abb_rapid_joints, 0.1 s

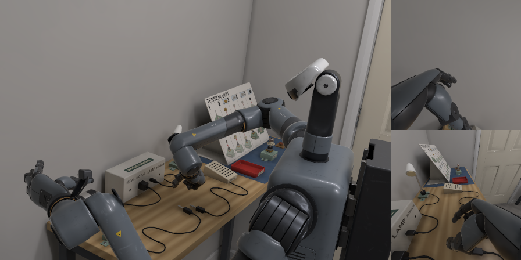R joints 66 76 -77 112 -128 103 7, 504 -342 82, 57 -22 -79, -52 -85 -13, 21, tips 17 20 123, 26 72 125, 6 44 74, -13 40 66. L joints 19 23 30 123 76 -76 57, 561 270 358, 21 -97 -14, -98 -20 -7, 96, tips 17 13 122, 29 -106 124, 6 -107 125, -18 -107 121. Torso joints 654. Base. Camera -39 1118 866, 31 -88 -35, -93 -36 9
T_ROB_R: MoveAbsJ [66.0,76.1,-76.5,112.2,-127.5,103.4,7.3], vmax, fine, tool0;
T_ROB_R: g_MoveTo 20.9;
T_ROB_R: Set_thumb [17.1,20.4,123.3];
T_ROB_R: Set_index [25.8,71.6,124.5];
T_ROB_R: Set_middle [5.6,43.9,74.1];
T_ROB_R: Set_ring [-13.1,40.1,66.1];
T_ROB_L: MoveAbsJ [18.8,22.8,29.9,123.0,76.4,-75.8,56.6], vmax, fine, tool0;
T_ROB_L: g_MoveTo 96.0;
T_ROB_L: Set_thumb [16.8,12.6,122.0];
T_ROB_L: Set_index [29.1,-105.9,123.5];
T_ROB_L: Set_middle [5.6,-106.9,124.6];
T_ROB_L: Set_ring [-18.0,-107.0,121.0];
Set_torso [653.8];
Set_base [0.0,0.0,0.0];

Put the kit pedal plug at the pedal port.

T_ROB_R: MoveAbsJ [63.6,77.0,-77.4,120.5,-127.8,106.0,14.2], vmax, fine, tool0;
T_ROB_R: Set_thumb [17.2,20.2,123.9];
T_ROB_R: Set_index [25.7,71.7,124.5];
T_ROB_R: Set_middle [5.6,44.0,74.3];
T_ROB_R: Set_ring [-13.1,40.1,66.8];
T_ROB_L: MoveAbsJ [18.8,22.8,29.9,123.1,76.3,-75.8,56.6], vmax, fine, tool0;
Set_base [0.1,0.0,0.0];
